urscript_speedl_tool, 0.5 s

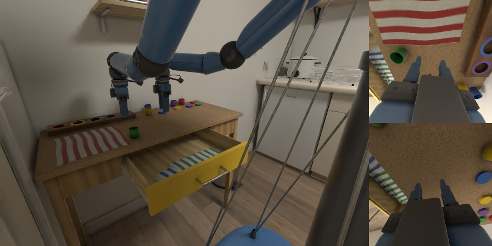R -106 235 832, -1 100 -1, -42 0 91, 48. L -280 234 756, -1 100 -1, -41 0 91, 47. Base. Camera 1078, -1 36 93, 100 2 0

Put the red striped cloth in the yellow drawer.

speedl(in_tool([0.001, 0.000, 0.000, 0.00, 0.00, 0.00]), a=5) # right
rq_move(126) # right
speedl(in_tool([0.001, 0.000, 0.001, 0.00, 0.00, -0.01]), a=5) # left
rq_move(127) # left
set_base([0.060, 0.214, 0.334])
